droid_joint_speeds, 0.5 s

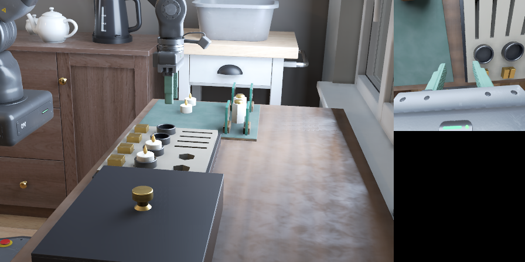R joints -9 42 91 -1 47 9, 545 12 120, 0 -1 -100, 1 -100 1, 50. Torso joints 435. Base. Camera 800 -1253 464, -14 94 -32, 99 15 1

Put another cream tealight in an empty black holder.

[-0.46, 0.11, -0.10, 0.00, -0.01, 0.46, 0.55, 0.000, 0.000, 0.000, 0.000]
